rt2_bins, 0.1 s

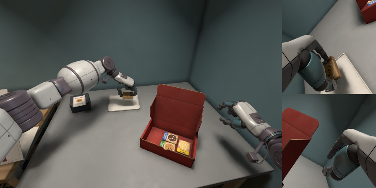R 697 -322 198, 74 19 -65, 62 17 76, 15, tips 22 33 153, 23 83 155, 9 54 93. L 950 160 101, 19 3 -98, -17 99 -1, 45, tips 21 -13 153, 21 -102 154, 9 -55 79. Base. Head 5 34. Camera 228 8 601, 82 7 -56, 9 -100 0

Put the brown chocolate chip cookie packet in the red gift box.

0 128 128 128 128 128 128 224 128 128 128 128 128 128 128 128 128 116 126 137 126 130 133 191 128 128 128 128 128 128 128 128 128 128 128 128 128 128
